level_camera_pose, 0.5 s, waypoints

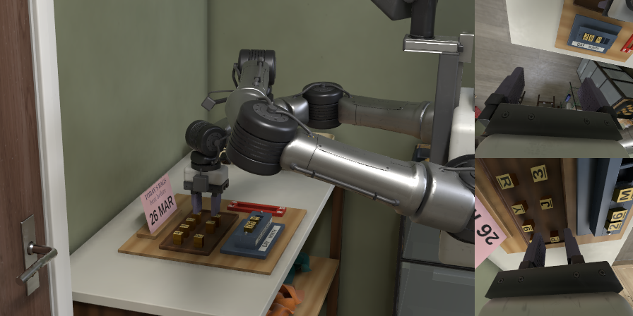R -65 718 1729, 1 100 0, 96 -1 -29, 34. L 44 518 1574, 0 100 0, 27 0 96, 94. Camera 815, 0 32 95, 100 -1 0
R484679682501600500596499471034 L511629644500600500527500596094

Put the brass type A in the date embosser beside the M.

R468686679500600500596500472034
